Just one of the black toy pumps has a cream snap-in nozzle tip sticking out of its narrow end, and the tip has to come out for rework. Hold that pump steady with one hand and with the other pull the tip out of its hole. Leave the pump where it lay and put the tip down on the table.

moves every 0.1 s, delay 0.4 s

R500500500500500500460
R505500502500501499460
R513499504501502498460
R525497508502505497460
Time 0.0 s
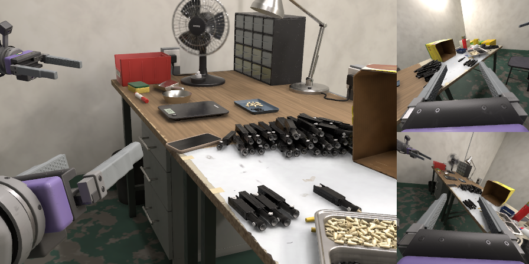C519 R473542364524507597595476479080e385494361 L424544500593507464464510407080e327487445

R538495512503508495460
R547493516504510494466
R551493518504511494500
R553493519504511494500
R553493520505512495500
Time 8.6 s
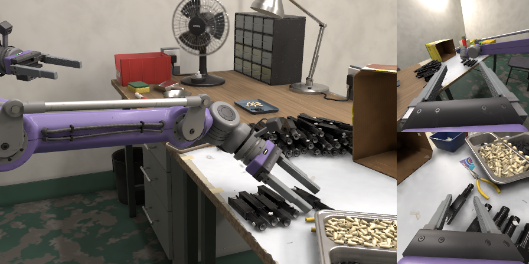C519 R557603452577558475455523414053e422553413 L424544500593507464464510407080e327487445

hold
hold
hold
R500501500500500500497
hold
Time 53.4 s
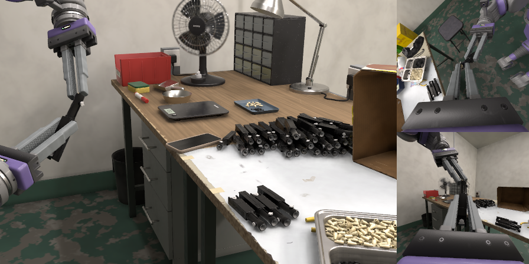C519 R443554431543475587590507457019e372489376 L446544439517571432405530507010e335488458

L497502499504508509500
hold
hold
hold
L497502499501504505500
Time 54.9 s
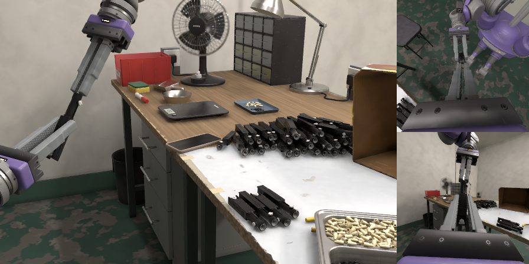C519 R442554432541474588591505459019e372489376 L446544440464576446410487542005e366501461

L503500499499498498500
L502499500
L501498501
L502497502
L502496503
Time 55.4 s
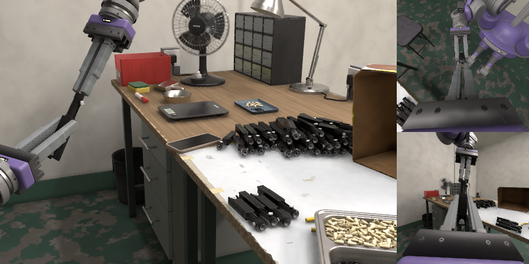C519 R443554432542474587590507458019e372489376 L447543440466577445410489541005e366501461

L502495504
L502494504
L502494504
L502494504
L502496503
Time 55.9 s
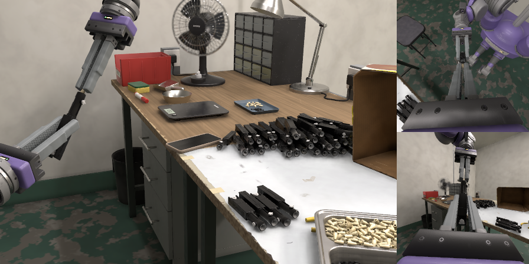C519 R443554432543474586590507457019e372489376 L448542440468577445409490540005e367501461

hold
hold
hold
L502500507
L505499515
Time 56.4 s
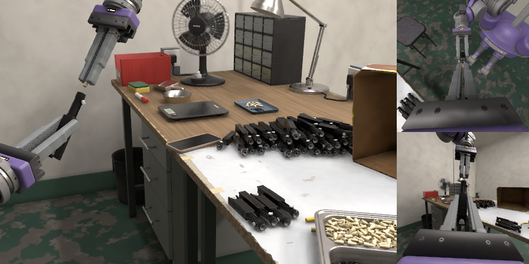C519 R443554432543474586590507457019e372489376 L449539442468577445409490540005e369503462

R502500500 L510500524501499500500
R506500501500501501500 L515503529502497500500
R517501501500503501500 L519509526503492499500
R529503502499505502500 L522516521505488499500
R542504503499507503500 L523521516507485500500
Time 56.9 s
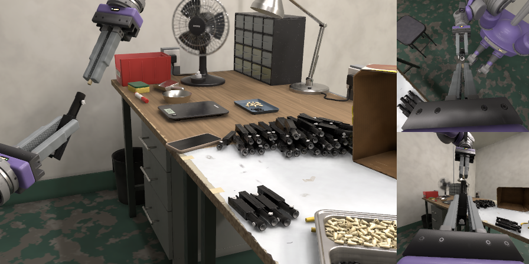C519 R443554432543474586590507457019e372489376 L451539447468577445409490540005e371505463

R551504503499508503500 L524524513507483500500
R556505503499509504500 L524524512507482499500
R556506504498510504500 L524523512507482499500
R555506504498510504500 L523522513506482498500
R555506504498510504500 L523522514506482498500
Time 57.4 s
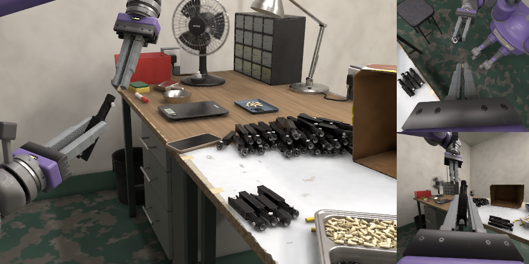C519 R458555433551476583586510450019e375490376 L462546459479582446403488520005e378512467

R555507505498510505500 L522521515505482498500
R555508505498510505500 L522521515504482498500
R555509505497511505500 L522520516504482498500
R555510505497511506500 L521519516504482498500
R554510506497511507500 L520518517503481498500
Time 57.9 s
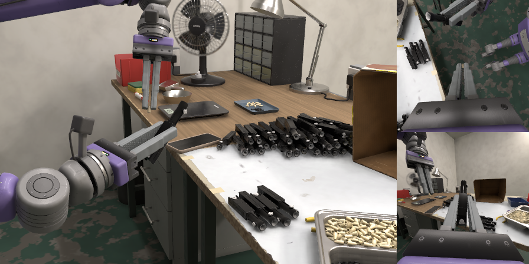C519 R489558435566483573575514435019e385494379 L475559465498588452402490485005e377511468

R553511507496511507500 L520518517502481497500
R553513507496511507500 L519517518502482497500
R553514508496512508500 L519516518502482497500
R552515509495513509500 L518515519501481496500
R548515509494512510500 L516513518501482496500
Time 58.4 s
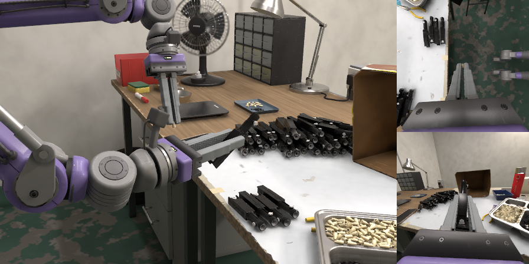C519 R519563438580495559559518421019e395500382 L487569474517590460412495452005e377511470

R533512507495509508500 L511509513500487497500
R518508504497506505500 L507505507500493498500
R511506503498504503500 L504503505500495499500
R510504502499503502500 L503503505500495499500
R511504501499503503500 L504504505500495499500
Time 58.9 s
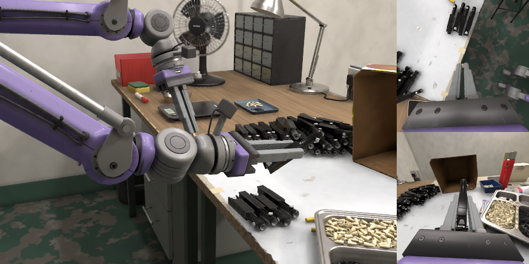C519 R546571443590513541538518409019e406509388 L496577484534589470433501426005e376511471

R511505502498503503500 L504503505500495499500
R510505503498503504500 L504503505500495499500
R513508505497504506500 L506505508500493498500
R520513508495508509500 L510508514499488496500
R522518509493510512500 L513510519499484495500
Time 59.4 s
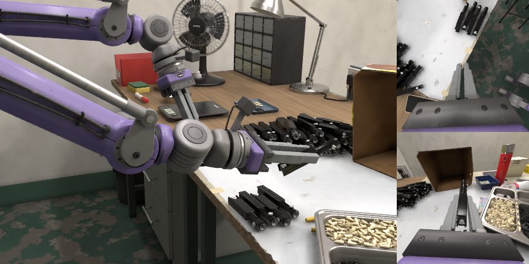C519 R553574444592520533530517406019e409514391 L499579487539588474441502419005e376511471

R518518509492511513500 L513510521498482494500
R511518509492510513500 L512509521498482494500
R505518508492510513500 L510507521497482493500
R501520508493508512500 L510508520497483493500
R502524505494506509500 L509509519497484493500
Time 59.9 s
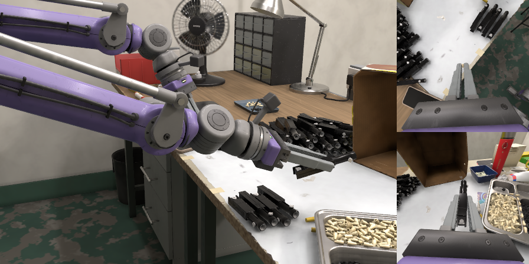C519 R562581448591537519516512402019e415522396 L504583494549585482459504409005e376511472

R505527503496503505500 L509513516498487494500
R508529501499501502500 L508520512498491496500
R508528500500501501500 L508525507499494497500
R507522500 L507528503
R504515500 L505526500
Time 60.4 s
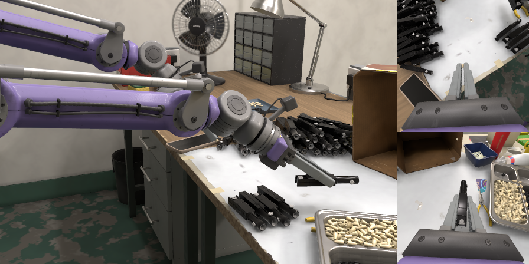C519 R564592452582557500500500400019e421538404 L509588504563577495490501400005e376511473

R502509499 L503520500
R501504500 L502512500
R500501500 L501507500
L500504500
hold
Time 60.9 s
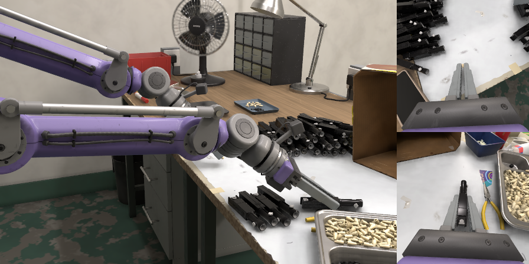C519 R568604452582558499499500400019e425551406 L513601507566575499498500400005e380517474

hold
hold
R500501500500500500523 L500500500500500500517
hold
L501501500
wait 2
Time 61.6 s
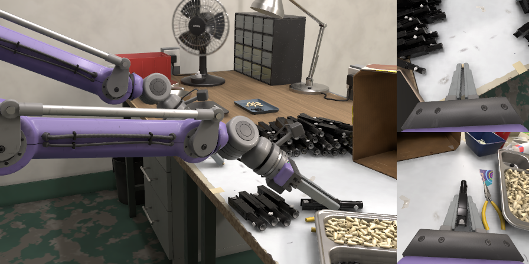C519 R568605452582557499499500400019e425551406 L513604507566575499497500400005e382518475

hold
hold
hold
R498500501
R494500502500499500497
R488500503 L499499500
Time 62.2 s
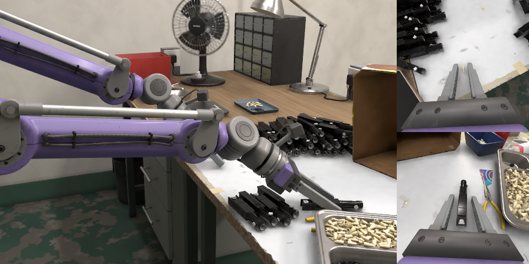C519 R568605451582557499499500400042e425551406 L513604507566575499497500400022e382519475

R483500503 L499496500
R479500504 L498492500
R478500505 L497488500
R480500507 L496483500
R486500511500498501500 L494478500
R493500516500495501500 L492473500
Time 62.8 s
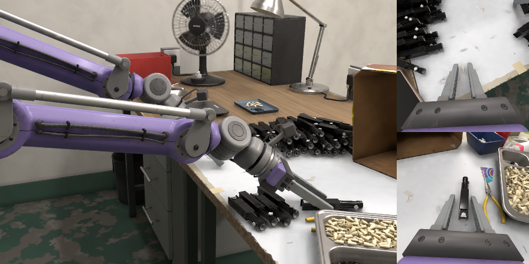C519 R563605453582557500499500400039e423544406 L513604507566575499497500400022e382518475

R499500521500494500500 L490469500
R503500522500493500500 L488466500
R507500522500492500500 L487464501
R511500520500492500500 L488464500
R513500518500493500500 L489466500
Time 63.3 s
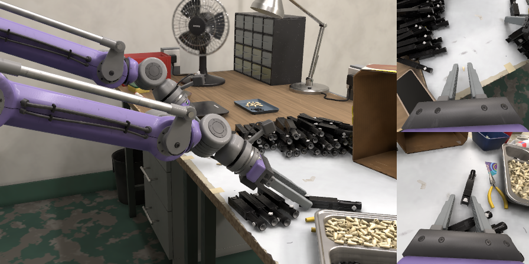C519 R555605458582558503503500400039e419536406 L510594507566575499497500400022e377513473

R511498512500494500500 L490472500
R505492507 L493481500
R499483502500498500503 L496489500
R493474500
R486465497 L500499500
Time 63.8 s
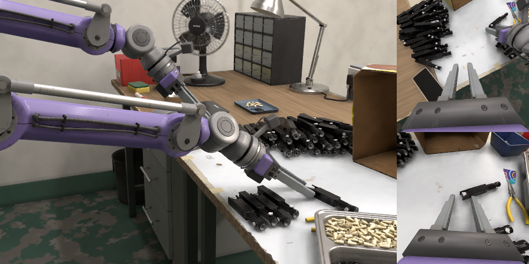C519 R559605469580558513516500401039e421545409 L504575507566575499497500400022e368504471

R479459496
R475456495
R474454494
R476458495
R481468496
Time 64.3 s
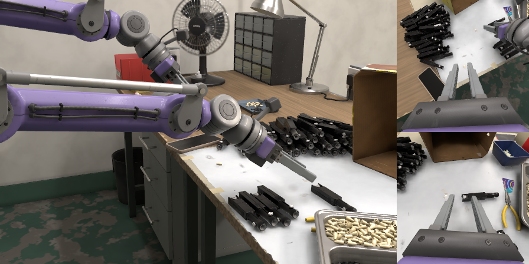C519 R557594470580558516520500402042e419538408 L502569507566575499497500400022e365502470

R488480498
R495491499
hold
hold
hold
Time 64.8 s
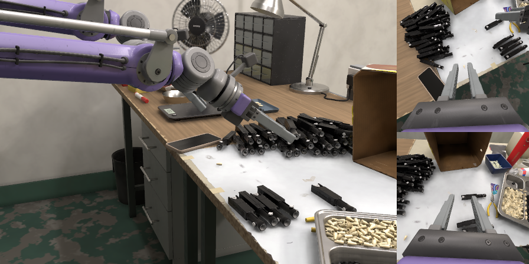C519 R544572468580558516520500402042e408518402 L502569507566575499497500400022e366502470

hold
hold
hold
hold
hold
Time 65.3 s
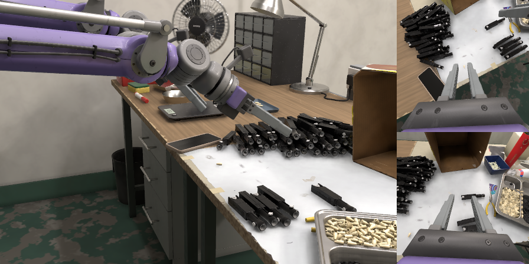C519 R543569468580558516520500402042e407516402 L502569507566575499497500400022e366502470

hold
hold
hold
hold
hold
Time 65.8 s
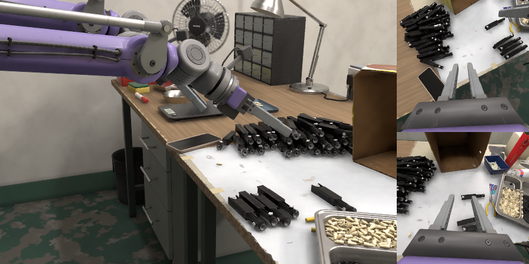C519 R543569468580558516520500402042e407516402 L502569507566575499497500400022e366502470

done
